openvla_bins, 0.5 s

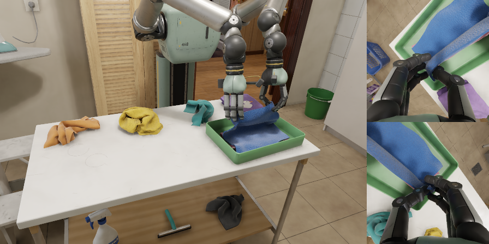R 185 -23 931, 7 96 29, -33 29 -90, 3, tips 0 -5 142, 23 2 144, 0 15 148, -23 5 145. L 341 -58 993, 7 96 28, -92 -4 39, 2, tips 0 9 144, 23 -3 144, 0 -11 147, -23 -3 144. Base. Camera 1374, 3 -86 -51

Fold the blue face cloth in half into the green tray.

137 152 118 134 126 130 0 128 128 128 128 128 128 128 128 128 128 128 128 133 148 126 134 127 131 0 128 128 128 128 128 128 128 128 128 128 128 128 128 128 128
